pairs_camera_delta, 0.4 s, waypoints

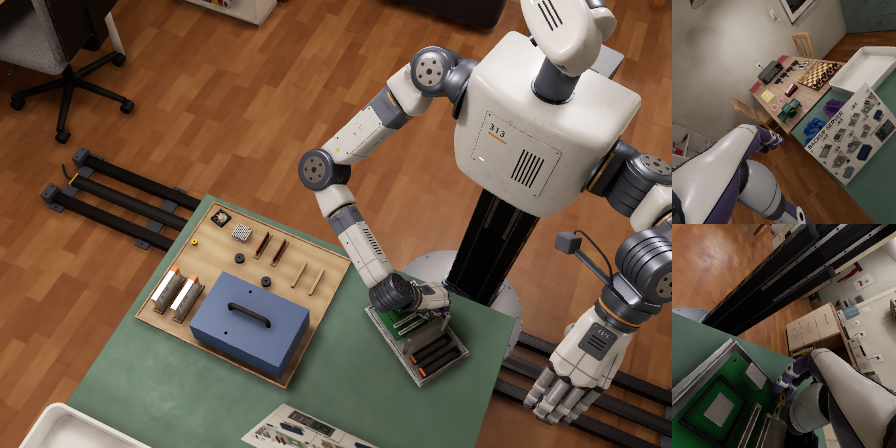R 238 220 1567, 22 67 71, 82 -52 24, 6, tips 14 34 123, 24 55 125, 6 56 125, -9 40 61, -21 40 56. L 314 214 912, -3 51 86, 62 -67 42, 96, tips 15 12 123, 21 -106 124, 4 -106 125, -13 -107 122, -28 -104 102. Base. Camera 1487, 3 -51 -86

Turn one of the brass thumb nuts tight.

R: position x=-1 y=+0 z=+0 rotation rx=+0.0 ry=-1.4 rz=-2.6 grip=+2 thumb thumb_x=+0 thumb_y=-2 thumb_z=+0 index index_x=+0 index_y=+3 index_z=+0 middle middle_x=+0 middle_y=+2 middle_z=+0 ring ring_x=+0 ring_y=+0 ring_z=+0 little little_x=+0 little_y=+0 little_z=+0 | L: position x=-1 y=+0 z=+0 rotation rx=-0.1 ry=+0.1 rz=+0.0 | base forward=+0 left=+0 turn_left=+0.0
